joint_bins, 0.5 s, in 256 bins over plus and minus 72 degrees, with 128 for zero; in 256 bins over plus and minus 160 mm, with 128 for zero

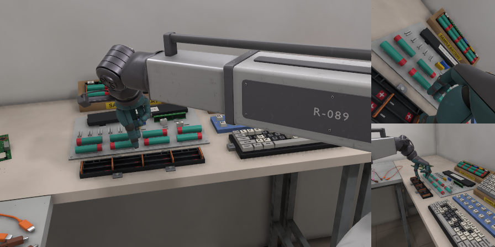R joints -28 88 138 -30 -71 49, 684 241 47, -11 -13 -99, 95 -32 -7, 34, tips 15 21 122, 23 70 123, 6 70 123, -8 31 78, -18 32 70. Torso joints 592. Base. Camera -117 513 494, 80 -41 -44, -47 -88 -4

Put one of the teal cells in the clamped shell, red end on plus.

125 128 176 129 135 137 59 128 133 126 128 124 127 128 124 127 128 128 125 129 128 126 128 128 128 128
